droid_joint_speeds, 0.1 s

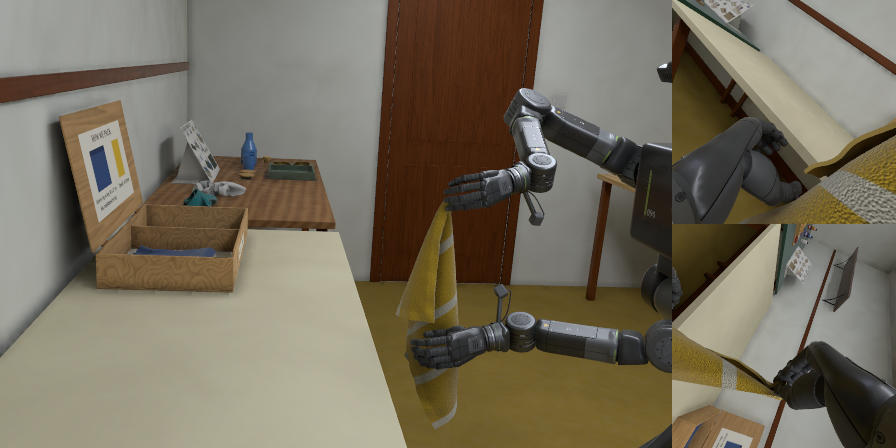R joints 116 19 -117 111 20 -62 32, 566 -1 1141, 89 -33 -30, 35 94 2, 0, tips 17 43 124, 23 53 127, 5 49 126, -13 47 122, -28 49 109. L joints 18 -2 -29 71 -67 -32 159, 614 40 831, 80 -55 -24, -56 -83 0, 56, tips 15 -11 124, 21 -82 125, 4 -82 125, -13 -83 122, -28 -85 109. Torso joints 326. Base. Camera 940 1459 1447, -8 -97 -24, -100 7 5

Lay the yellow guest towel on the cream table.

[-0.01, 0.00, 0.00, 0.00, -0.01, 0.00, 0.00, 0.99, 0.000, 0.000, 0.000, 0.000, 0.000, 0.000, 0.000, 0.000, 0.000, 0.000, 0.000, 0.000, 0.000, 0.000, 0.000, 0.04, -0.02, -0.20, -0.05, -0.04, -0.17, 0.13, 0.42, 0.000, 0.000, 0.000, 0.000, 0.000, 0.000, 0.000, 0.000, 0.000, 0.000, 0.000, 0.000, 0.000, 0.000, 0.000, 0.002, 0.000, 0.000, 0.00]
